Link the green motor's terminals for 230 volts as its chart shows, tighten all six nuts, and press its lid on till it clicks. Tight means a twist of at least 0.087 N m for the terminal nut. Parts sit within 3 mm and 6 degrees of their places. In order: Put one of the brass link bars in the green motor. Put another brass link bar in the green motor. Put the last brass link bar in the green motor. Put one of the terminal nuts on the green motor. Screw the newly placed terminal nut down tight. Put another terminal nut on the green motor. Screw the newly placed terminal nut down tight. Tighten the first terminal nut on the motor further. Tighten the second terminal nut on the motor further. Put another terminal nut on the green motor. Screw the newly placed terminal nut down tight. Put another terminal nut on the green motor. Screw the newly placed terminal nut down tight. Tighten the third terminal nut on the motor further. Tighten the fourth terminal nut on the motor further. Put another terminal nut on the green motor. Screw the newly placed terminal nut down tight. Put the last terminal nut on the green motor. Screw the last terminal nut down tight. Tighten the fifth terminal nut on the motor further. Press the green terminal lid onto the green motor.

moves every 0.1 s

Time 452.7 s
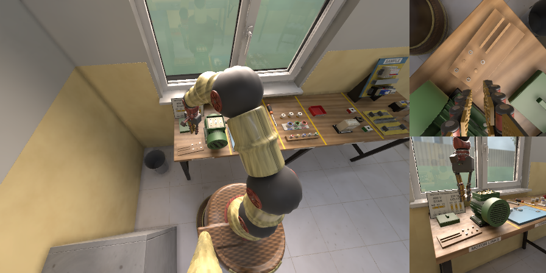C559 R485691377501600500413501550017e522550309

R481542488500450501500
R488544492500451501500
R494544495500455501500
R498540497500468501500
R501534498500483501500
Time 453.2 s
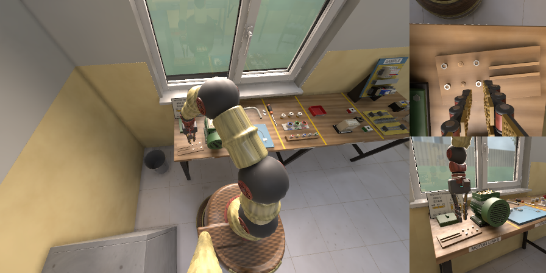C559 R480714374501600500402501479017e513562317

R501525499500493501500
R501517499
R501508498
hold
hold
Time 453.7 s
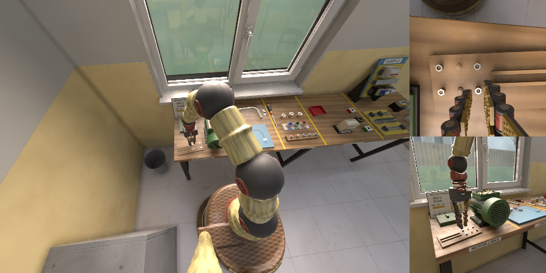C559 R480720374500600500403500476017e511567321

R501503500
R501509500500498500500
R501511499
R501509499
R501505499
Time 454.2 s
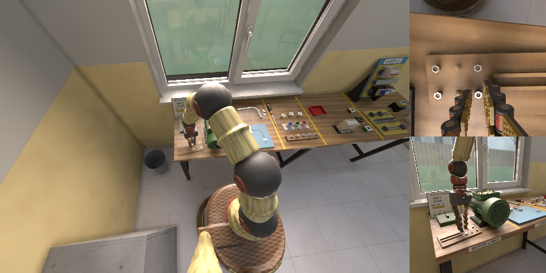C559 R480725374500600499403500474017e510570322

R501502499
R501500499
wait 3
R501498499500500500483
hold
hold
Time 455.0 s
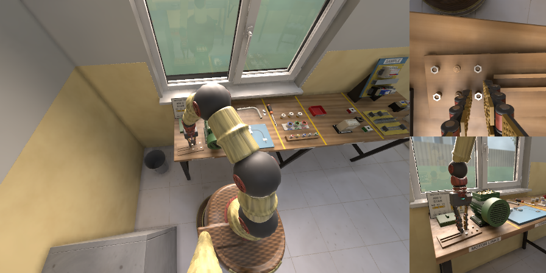C559 R480726374500600499403500474016e510571323

hold
hold
hold
hold
hold
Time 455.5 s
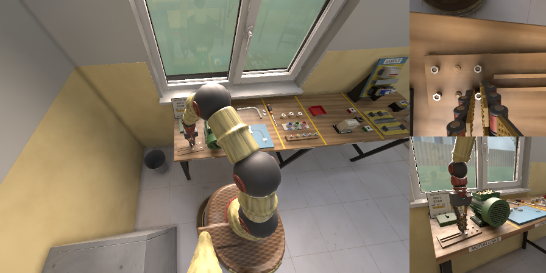C559 R480726374500600499403500474007e510571323

hold
hold
R501488500
R502476500501498500500
R503463501501493501500
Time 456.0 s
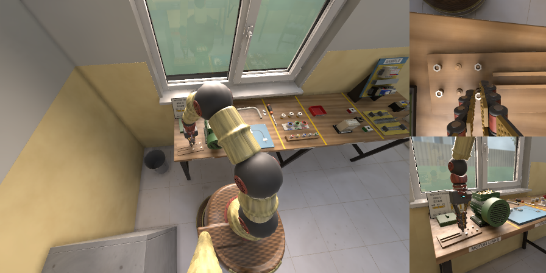C559 R480722374500600500404500473006e511567321

R505457500500484500500
R507453503499470500500
R511453505499457500500
R515454507499450500500
R519456508500448500500
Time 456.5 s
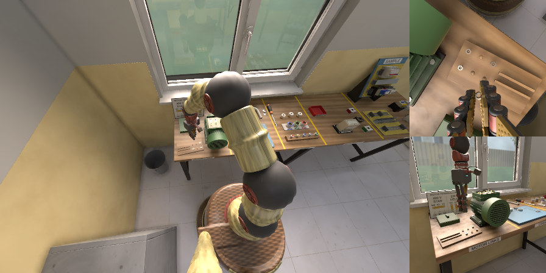C559 R484699377500600500434500425006e519554312

R523457510500447500500
R527459511500447500500
R530464512500447500500
R533467514500448500500
R536472516500448500500
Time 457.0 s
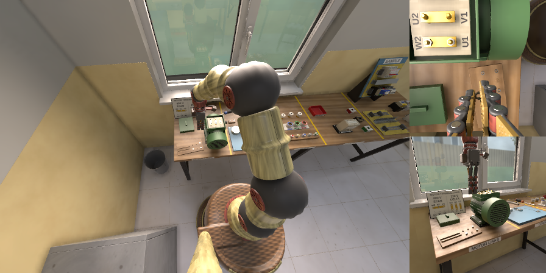C559 R498680383499600500522500403006e529546307

R539475517500447500500
R541483517500447500500
R541491517501447500500
R536502515501448500500
R529510512501450500500
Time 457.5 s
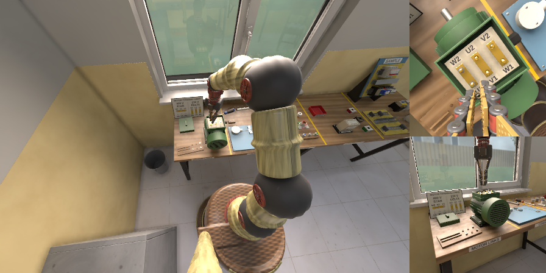C559 R517673392499600500592501461006e537544308

R518515507501460499500
R509515503501472499500
R503509499500485500500
hold
hold
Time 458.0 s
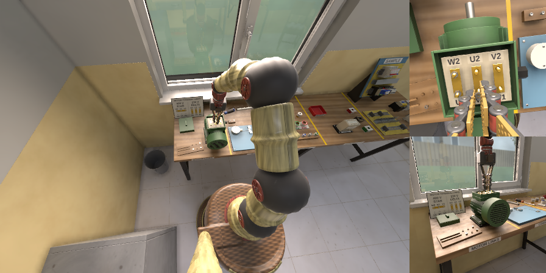C559 R522679394500600499600500504006e538547312

hold
R502500499
R501502499
R501504499501501500500
R501504499
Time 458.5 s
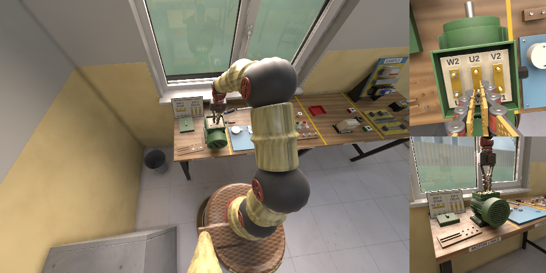C559 R522681394500600500600500503006e538547312

R501504499500500500500
R501503499
R501503499
hold
R501500499
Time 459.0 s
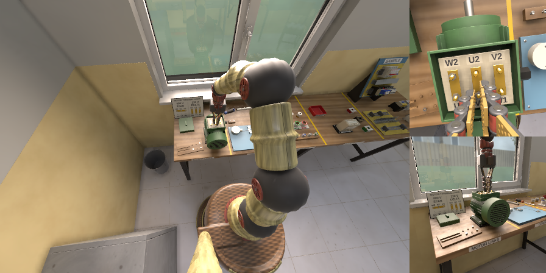C559 R522683394500600500600500503006e538548313

hold
hold
R501500500500512500500
R501500500500526500500
R501500500500542500500
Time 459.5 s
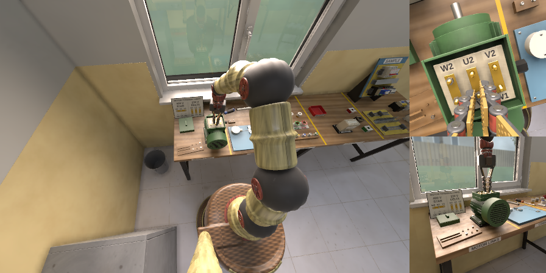C559 R522683394500600499599500486006e538549314

R502500500500553500500
R502500500500560499500
R502500500500562499500
R502500500500562499500
R502500500500562499500
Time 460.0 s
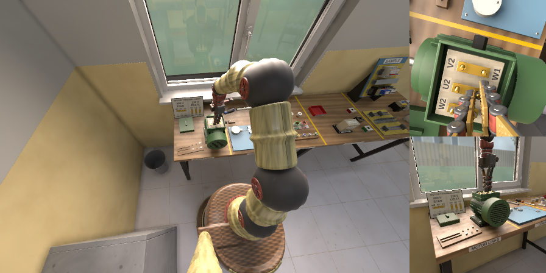C559 R522683395500600499530499404006e538549314

R502500500500562499500
R502500499500562499500
R502500499500562499500
R501500499500562499500
R501500499500562499500
